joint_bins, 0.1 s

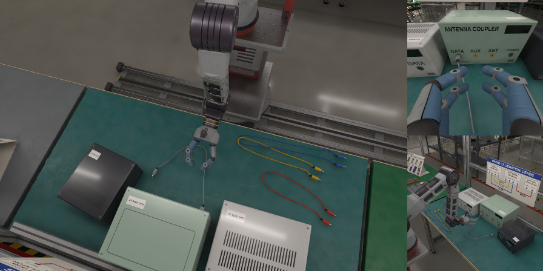R joints -5 64 126 8 -74 90, 780 20 111, 90 -5 -43, -4 -100 3, 26, tips 18 -21 147, 18 21 147, -18 21 147, -18 -21 147. Torso joints 564. Base. Camera 1059 192 1092, -37 -17 -91, -31 95 -6

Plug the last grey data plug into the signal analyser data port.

136 127 127 123 134 125 53 128 128 128 128 128 128 128 128 128 128 128 128 128 128 128 128
